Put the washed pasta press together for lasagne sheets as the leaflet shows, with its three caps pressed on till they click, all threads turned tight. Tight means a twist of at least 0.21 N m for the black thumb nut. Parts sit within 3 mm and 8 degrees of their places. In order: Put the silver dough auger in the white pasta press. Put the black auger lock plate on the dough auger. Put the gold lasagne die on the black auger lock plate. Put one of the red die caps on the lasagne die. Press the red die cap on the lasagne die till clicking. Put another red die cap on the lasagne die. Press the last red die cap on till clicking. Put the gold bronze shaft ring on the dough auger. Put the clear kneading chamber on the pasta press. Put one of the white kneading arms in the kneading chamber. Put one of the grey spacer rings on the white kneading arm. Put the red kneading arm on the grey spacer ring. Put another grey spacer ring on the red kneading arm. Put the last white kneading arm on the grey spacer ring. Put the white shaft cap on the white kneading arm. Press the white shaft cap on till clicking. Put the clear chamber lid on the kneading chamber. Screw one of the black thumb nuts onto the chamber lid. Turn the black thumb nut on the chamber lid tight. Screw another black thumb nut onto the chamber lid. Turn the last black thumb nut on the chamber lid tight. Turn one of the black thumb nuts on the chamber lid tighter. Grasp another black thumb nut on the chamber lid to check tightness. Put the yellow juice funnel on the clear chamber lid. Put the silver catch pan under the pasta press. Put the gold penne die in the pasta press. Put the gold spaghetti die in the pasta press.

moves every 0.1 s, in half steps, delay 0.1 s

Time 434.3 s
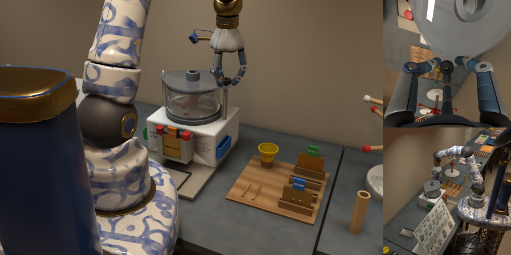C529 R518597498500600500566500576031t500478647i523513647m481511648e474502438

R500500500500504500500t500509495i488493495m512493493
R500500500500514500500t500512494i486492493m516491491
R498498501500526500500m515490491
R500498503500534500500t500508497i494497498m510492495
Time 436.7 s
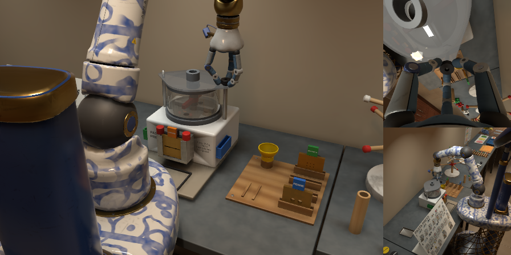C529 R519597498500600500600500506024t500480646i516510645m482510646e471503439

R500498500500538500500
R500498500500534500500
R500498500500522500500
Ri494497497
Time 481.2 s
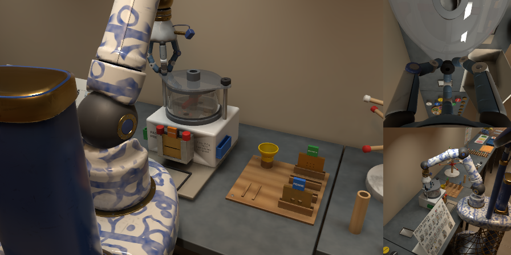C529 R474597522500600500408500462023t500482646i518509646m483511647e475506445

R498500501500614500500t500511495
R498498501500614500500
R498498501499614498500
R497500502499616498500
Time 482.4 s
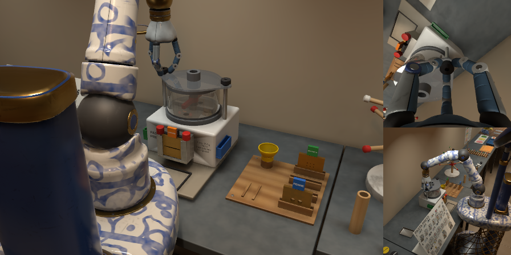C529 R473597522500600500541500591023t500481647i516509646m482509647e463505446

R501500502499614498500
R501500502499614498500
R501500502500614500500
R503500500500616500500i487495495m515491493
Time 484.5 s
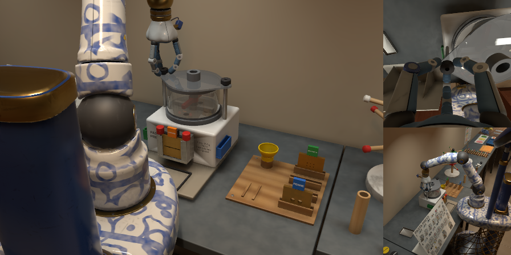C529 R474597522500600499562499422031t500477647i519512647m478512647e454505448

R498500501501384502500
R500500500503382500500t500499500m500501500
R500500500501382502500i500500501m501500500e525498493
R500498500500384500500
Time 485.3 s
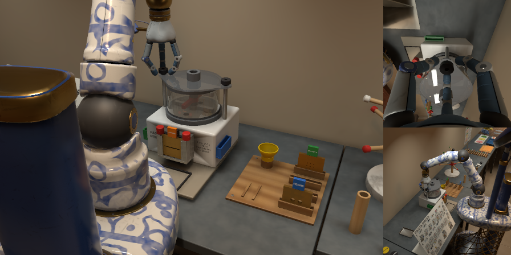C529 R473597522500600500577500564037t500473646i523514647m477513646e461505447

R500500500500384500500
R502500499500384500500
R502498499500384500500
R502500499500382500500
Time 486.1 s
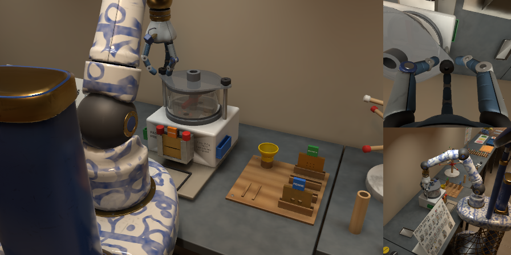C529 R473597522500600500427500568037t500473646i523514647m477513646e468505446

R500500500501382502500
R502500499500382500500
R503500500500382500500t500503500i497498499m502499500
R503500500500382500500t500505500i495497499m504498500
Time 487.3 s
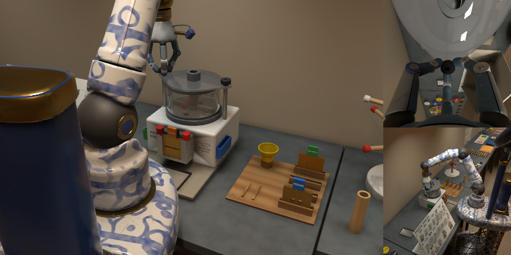C529 R474597522500600500410500456024t500481646i519510646m483510646e476507445

R499498498500606500500t500508496i491496496m510494495
R499498498499604498500t500510496i489495495m511493494
R497498500499604498500t500511495i487494494m513492493
R497498500500604500500t500512494i486493493m514491492
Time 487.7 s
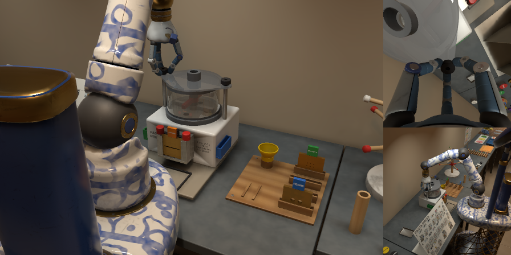C529 R474597522500600500402500521023t500481646i519510646m483510646e472506445

R497498500500604500500i486494493
R497498500500606500500
R496498501500606500500m514492493
R496498501500606500500
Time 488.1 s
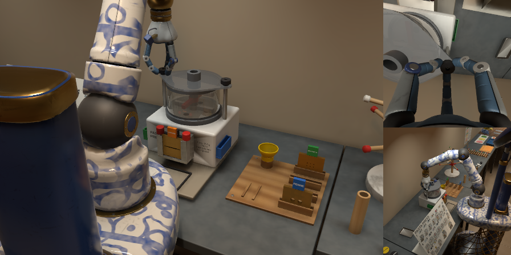C529 R474597522500600500444500583023t500481646i518509645m483509646e468505446

R497498502500596500500
R497498502500562500500
hold
hold
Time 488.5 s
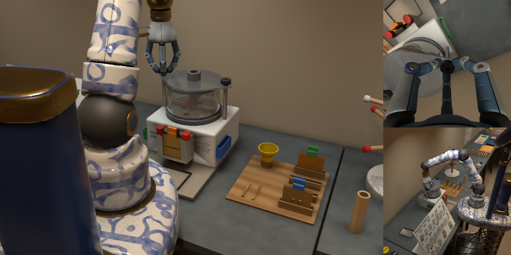C529 R474597522500600500497500600023t500481646i518510645m483509646e465505446

hold
R497498502500512500500
R497498502500526500500
R497498502500532500500
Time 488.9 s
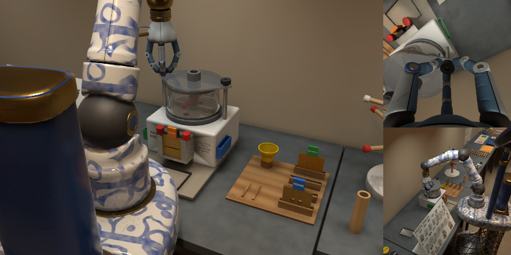C529 R474597522500600500506500600023t500481646i518510645m483509646e465505446

R497498502500530500500
R497498502500526500500
R497498502500522500500
hold
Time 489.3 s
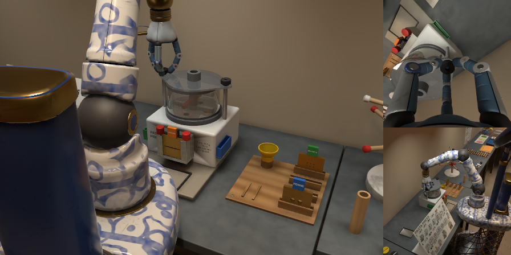C529 R473597521500600499526501597023t500481646i518510645m483509646e464505446

hold
R497498502503500500500
hold
hold
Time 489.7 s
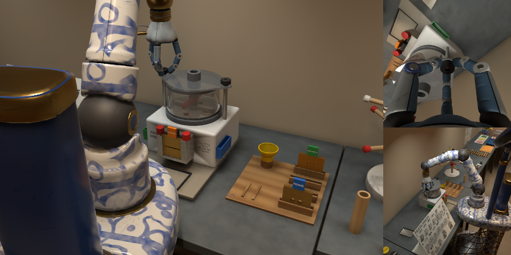C529 R473597521500600500528500596023t500481646i518510645m483509646e464505446

R498498504500512500500
R498498504500526500500
R498498504500532500500
R498498504500530500500
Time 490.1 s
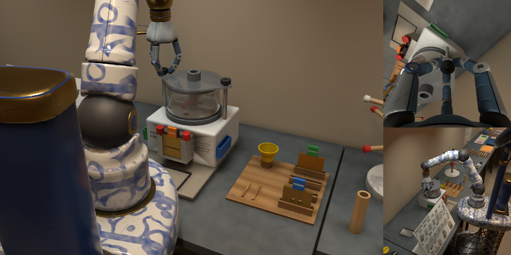C529 R473597521500600500543500590023t500481646i518510645m483509646e463505446

R498498504500526500500
R498498504500520500500
R498498504500512500500
hold
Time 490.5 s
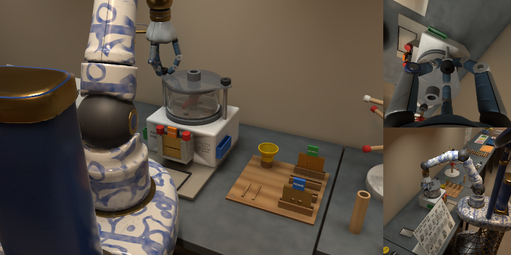C529 R473597521500600500555500583023t500481646i518510645m483509646e463505447

hold
R498498504501512502500i488493494m514491493
R498498504501526502500
R498498504500532500500
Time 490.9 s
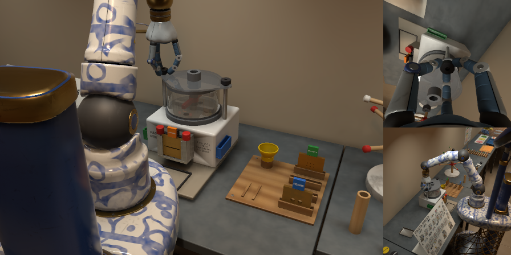C529 R473597522500600500561500579023t500481646i518510645m482508646e462505447

R498498504502530499500
R498498504502526499500
R498498504500522500500
R498498504500512500500
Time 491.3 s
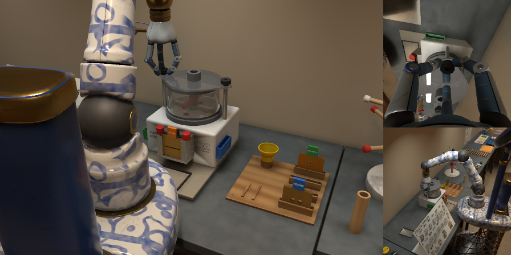C529 R473597522500600500578500563023t500481646i517509645m482508646e461505447

hold
hold
R498498504500512500500
R498498504500526500500
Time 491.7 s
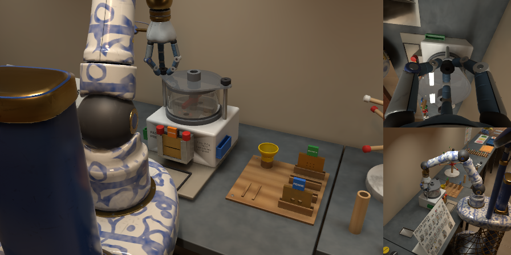C529 R473597522500600500580500560023t500481646i518509645m482508646e461505447

R500498503501532502500
R501498504501530502500
R499498506500526500500
R498498504502522499500
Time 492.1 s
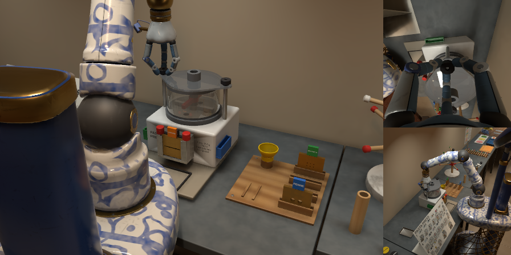C529 R473597522500600499592500539023t500481646i518509645m482508646e460505447

R500498503502512499500
hold
hold
R498498504500454500500t499515493i486492493m516491491
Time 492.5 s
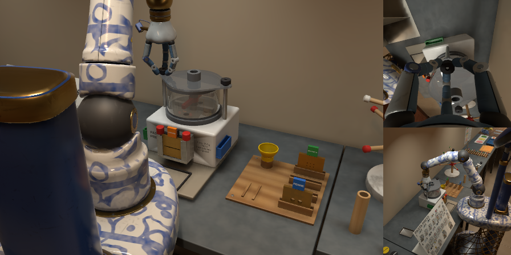C529 R473597522500600500594500534023t500481646i518509645m482509646e460505447

R498498504501410502500t499516492i485491492m518490490
R500498503501388502500t499516492
R500498503501384502500t499516492i487489492m520492489
R500498503500384500500t499516492
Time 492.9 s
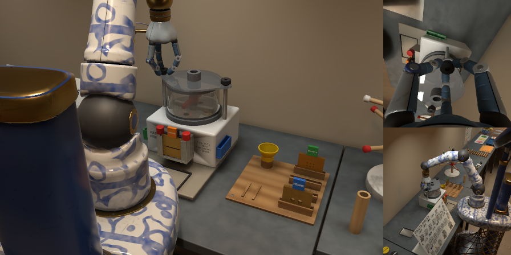C529 R473597522500600500550500587023t500482646i516511645m481507646e463505447

R500498503501384502500t499516492m521492489
R498498501501386502500
R498498501501386502500t499516492m520493490
R498498501500386500500
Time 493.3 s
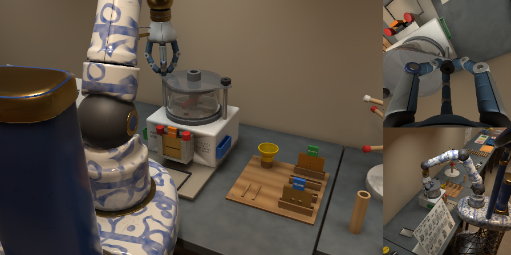C529 R473597522500600500481500598022t500482646i517510645m482508646e465505446

R498498501500398500500e523502497
R497498502500474500500
R497498502501556502500
R496498501500600500500
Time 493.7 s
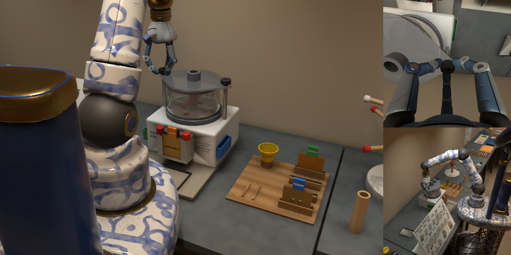C529 R474597522500600500445500584022t500482646i518509645m483509646e469505446

R496498501500608500500t499516492m517491490
R495498504500610500500
R495498504500612500500
R495498504500612500500
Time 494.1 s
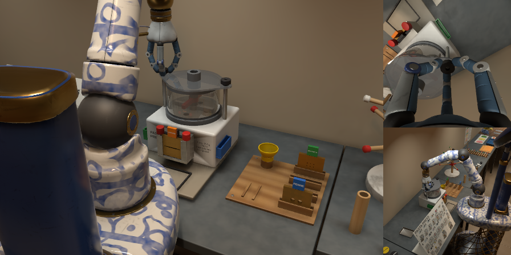C529 R474597521500600500530500595022t500481646i519509645m484509645e464505446

R496498505500604500500
R496498505502566499500t499516492i484491492m517490491
R496498505502526499500
hold
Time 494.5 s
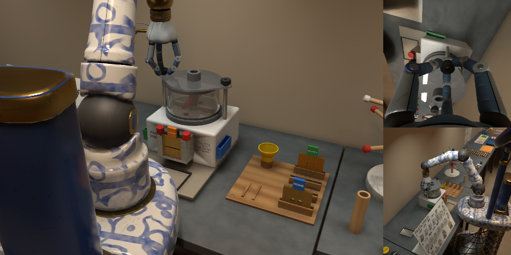C529 R473597521500600500571500570023t500482646i518509645m483509646e462505447

hold
R498498504500526500500t499515492i485492492
R498498504500556500500t499514493i486492493m516491491
R499498506500570500500t499514493
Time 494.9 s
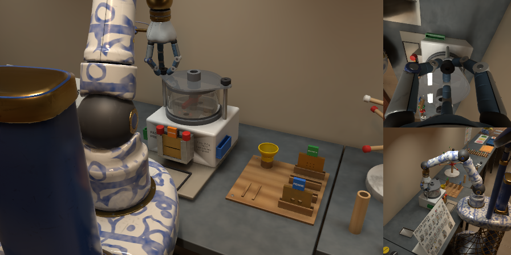C529 R473597521500600500584500554023t500482646i518509645m483509646e461505447

R499498506500568500500t499513494i487493494m515491492
R499498506500544500500t499513494
Rt499513494i488493494
hold
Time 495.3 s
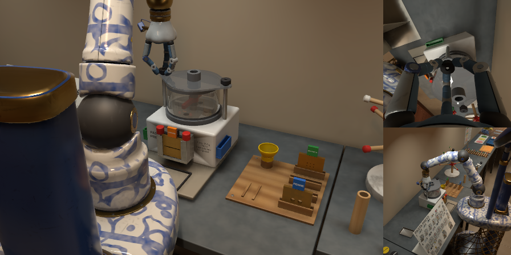C529 R473597522500600499597500524023t500482646i518509645m483509646e460505447

hold
Rt499507497i494496497m507496496
Rt500501500i499500500m501500500
Rt500499500i501500500m499500500
R501500504502492499500t500499500i502501500m499500500
R500500503502460499500t500498500i502501500m499501500
R500500500501422502500t500498499i503502500
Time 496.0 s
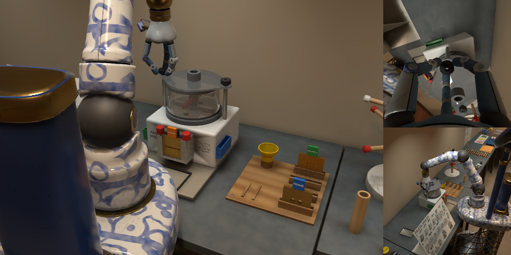C529 R473597522500600500596500529028t500479647i519510646m479509647e460505447

R500500500501402502500t500497499i502501500m499502499
R500500500500400500500i501500500m500502499
R500500500500400500500t500498500
R500500500500408500500t500501501i499501501m502500501
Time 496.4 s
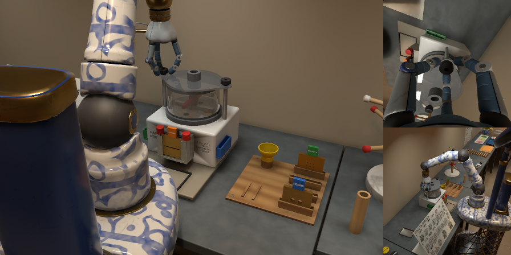C529 R473597522500600500556500583032t500476646i521511646m478511646e462505447

R502500499500440500500t500503501i497500501m503499501
R500498500500476500500i497499501m504499501
Rt500505500i496498500m505498500
R500500500t500501500i496497500m505497500
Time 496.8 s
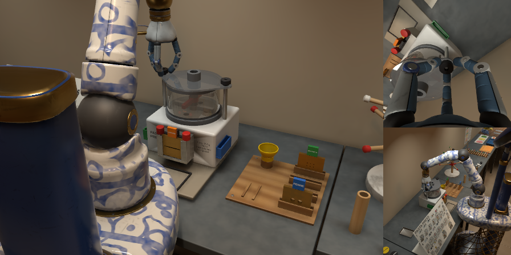C529 R473597522500600500523500597027t500478647i518511647m481511647e464505446

Ri496497500m501499500
R500500500500502500500t500506497i494497497m507496496
R500502500500510500500t500518491i481489488m521488487
R500500500500520500500t500527485i470483477m532481476
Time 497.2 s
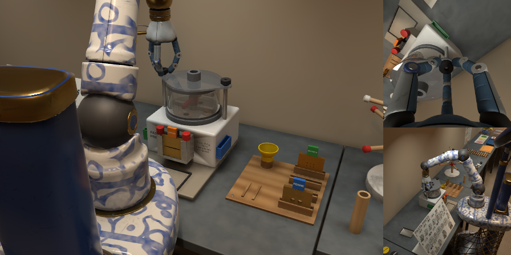C529 R473597522500600500525500597024t500479647i516510647m483510647e464505446

R500498500500526500500t500530483i467481474m534479473
R500498500500528500500
R497498500500526500500
R498498501500524500500m531477474
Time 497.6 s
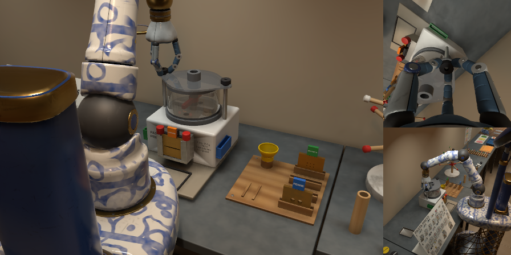C529 R473597522500600500544500590021t500481646i516509646m486512646e463505447

R498498501500522500500
R498498501500520500500
R498498501500512500500
Rm530476474
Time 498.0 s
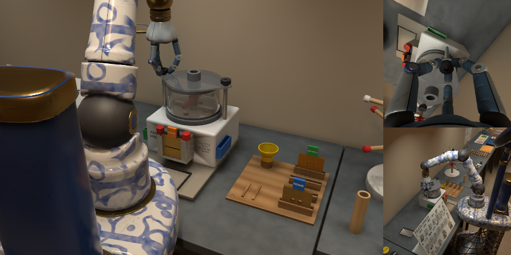C529 R473597522500600500555500583021t500481646i516509646m486511646e463505447

hold
hold
R497498500500516500500
R498498501500530500500
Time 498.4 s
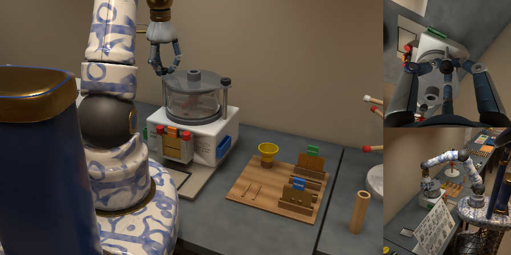C529 R473597522500600500559500581021t500481646i516509646m485511646e462505447

R498498501500534500500i467482474m530475474
R498498501500530500500
R497498500500518500500
hold
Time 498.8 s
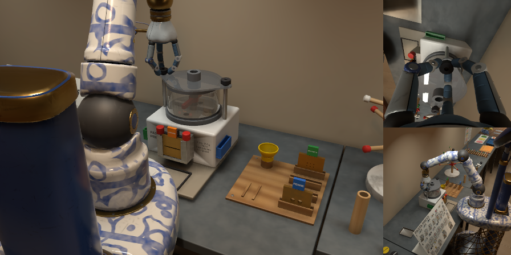C529 R473597522500600499573500568021t500481646i516509646m485511646e462505447

Rm529474473
hold
R498498501500504500500
R498498501500516500500
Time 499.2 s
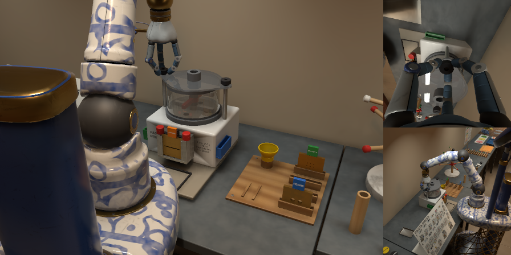C529 R473597522500600500574500568021t500481646i516509646m485511646e462505447

R498498501502530499500
R497498500502534499500
R497498500500530500500i467483474m529473473
R498498501500518500500
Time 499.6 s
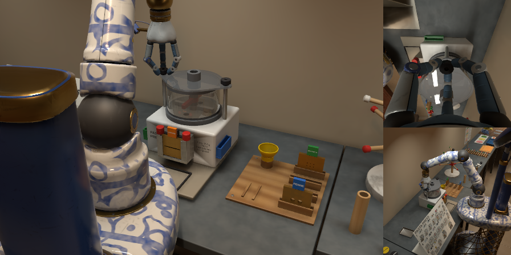C529 R474597522500600500586500550021t500481646i516509646m485511646e461505447

R498498501500508500500
hold
hold
R497498500500516500500
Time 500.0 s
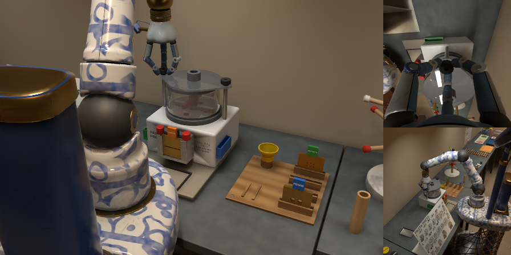C529 R474597522500600500588500548021t500481646i515509645m485511646e461505447

R498498501500530500500
R498498501500534500500
R498498501500532500500m528472473
R498498501500520500500
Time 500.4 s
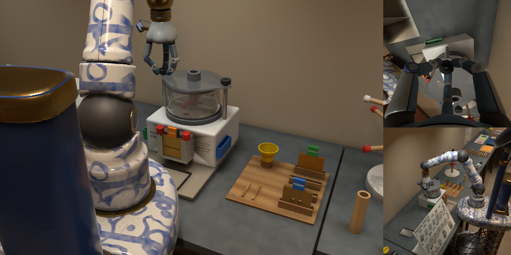C529 R474597522500600499596500528021t500481646i516508645m485511646e460505448

hold
Ri467484475
R497498502502502499500
hold
hold
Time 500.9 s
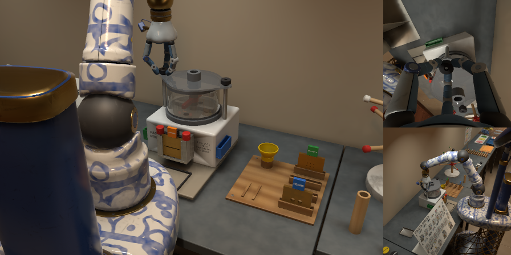C529 R474597522500600500597500525021t500481646i516508645m485511646e459505447

R498498501500516500500i467485475m528471473
R498498501500532500500
R497498502500536500500
R497498502500532500500
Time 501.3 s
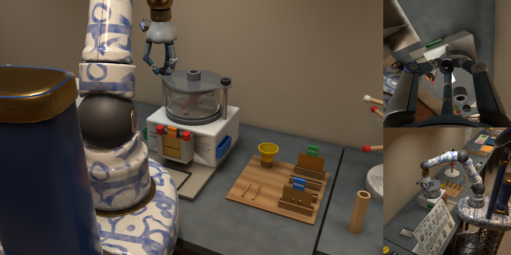C529 R474597522500600500599500515021t500481646i516508645m485511646e459505447

R497498502500520500500m527470473
hold
hold
R497498502502520499500
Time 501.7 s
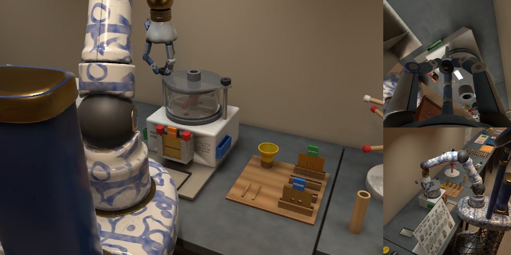C529 R474597522500600499600500502021t500481646i516508645m485511646e459505448

R497498502502534499500
R497498502500528500500t501529483i466486475m526469473
hold
hold
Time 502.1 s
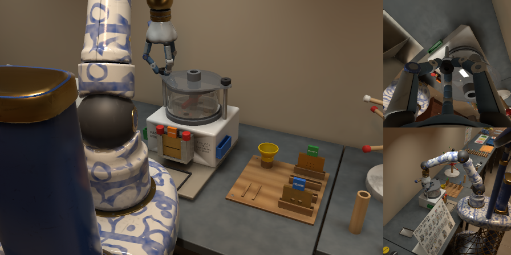C529 R474597522500600500599500487021t500481646i516508646m485511646e458505448

R497498502500520500500
R498498504500536500500t501529483i466488476m526467473
R498498504502530499500
hold
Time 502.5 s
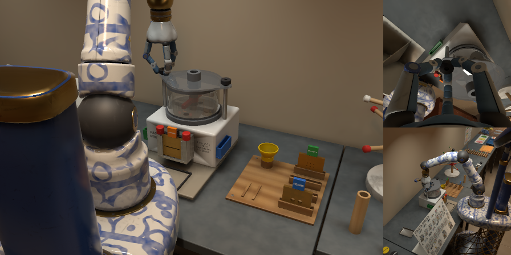C529 R474597522500600499596500473021t500481646i516508646m485511646e457505448

hold
R498498504500516500500t501529483m525466472
R498498504500528500500
R498498504501532502500
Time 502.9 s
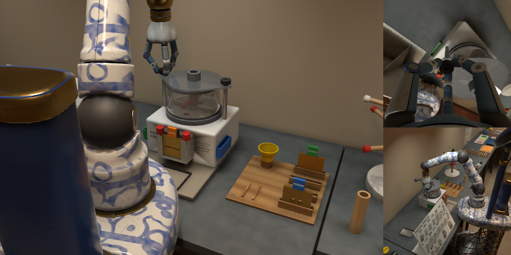C529 R474597522501600500595499468021t500481646i516508646m485512646e457505448

R498498504501530502500t501529483i465489476
R498498504500520500500
Rt501529483i465491476m524464472
Rt501529483m523463472
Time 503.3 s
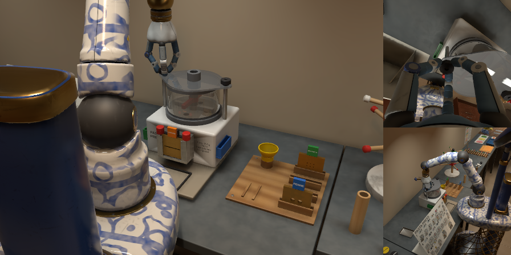C529 R474597522500600500588500452021t500481646i517507646m486513646e456505448

Rt501529483
R498498504502506499500t501529483
R500498503502514499500t501529483i464492476
R500498503500524500500t501529483
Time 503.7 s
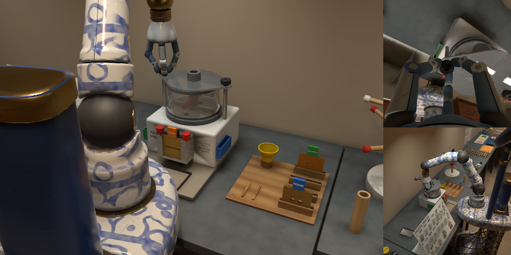C529 R474597522500600500587500451021t500481646i516507646m486512646e456505448

R500498503500528500500t501529483
R498498504500526500500t501529483
R498498504500518500500t501529483
Rt502529483m522462472
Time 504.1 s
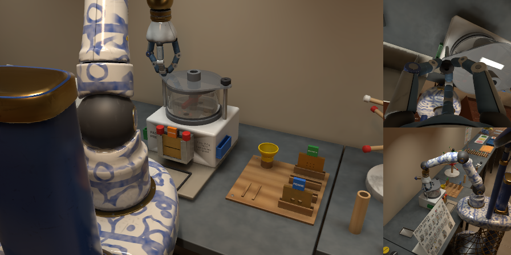C529 R474597522500600499578500438021t500481646i517507646m487513646e456505448

Rt502529483m522462471
Rt502529483i463493475
R500498503502506499500t502529483
R500498503502516499500t502529483
R500498503500526500500t502529483
